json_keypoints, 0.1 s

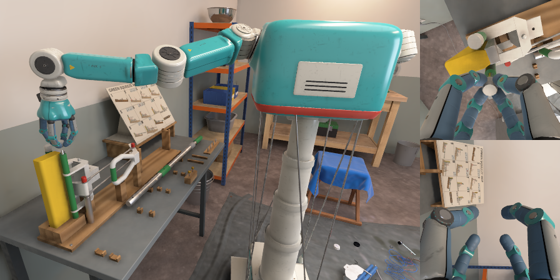R 309 124 434, 3 100 -3, 71 0 70, 42, tips 0 -28 123, 28 0 123, 0 28 123, -28 0 123. L -336 758 309, 3 9 -100, 98 20 4, 12, tips 0 14 123, 14 0 123, 0 -11 122, -11 0 122. Base. Camera -920 295 584, 93 7 -37, 9 -99 4
{"right": {"points": [305.4, 4.2, 436.7, 287.0, 124.2, 411.9, 331.0, 124.0, 455.5], "thumb": [0.0, -27.7, 123.4], "index": [27.6, 0.0, 123.4], "middle": [0.0, 27.7, 122.6], "ring": [-28.1, 0.0, 123.2]}, "left": {"points": [-339.1, 747.6, 428.9, -320.4, 761.2, 310.0, -351.6, 754.7, 308.7], "thumb": [0.0, 13.8, 122.9], "index": [14.0, 0.0, 123.3], "middle": [0.0, -11.5, 122.3], "ring": [-11.5, 0.0, 122.5]}, "base": [0.0, 0.0, 0.000]}

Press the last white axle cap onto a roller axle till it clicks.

{"right": {"points": [305.3, 4.1, 436.7, 286.9, 124.1, 411.9, 330.9, 123.9, 455.6], "thumb": [0.0, -27.5, 122.7], "index": [27.4, 0.0, 123.4], "middle": [0.0, 27.4, 122.6], "ring": [-28.3, 0.0, 123.3]}, "left": {"points": [-339.6, 748.2, 423.1, -326.6, 759.7, 303.9, -346.1, 755.6, 303.1], "thumb": [1.0, 0.0, 115.1], "index": [-6.9, 3.0, 110.4], "middle": [4.0, 1.5, 115.3], "ring": [1.0, 3.5, 115.5]}, "base": [0.0, -0.1, 0.000]}
